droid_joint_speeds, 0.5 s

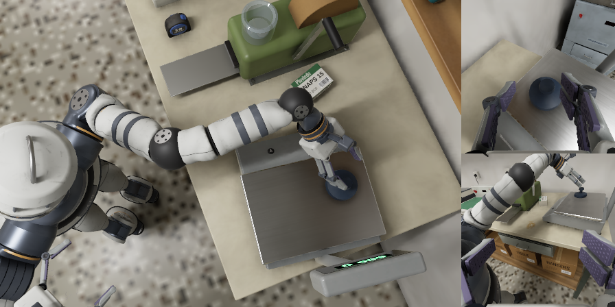R joints 158 84 100 141 141 48 8, 240 -92 1123, 31 89 -35, 92 -37 -12, 120. L joints 143 -12 -73 61 -78 73 -64, 661 323 1054, 74 -17 -65, -23 -97 0, 70. Torso joints 384. Camera 473 81 1958, -8 18 -98, 91 41 0

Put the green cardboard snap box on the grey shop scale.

[0.00, 0.00, 0.00, 0.00, 0.00, 0.00, 0.00, 0.00, 0.00, -0.02, -0.08, 0.06, 0.03, -0.27, 0.25, 0.00, 0.000]
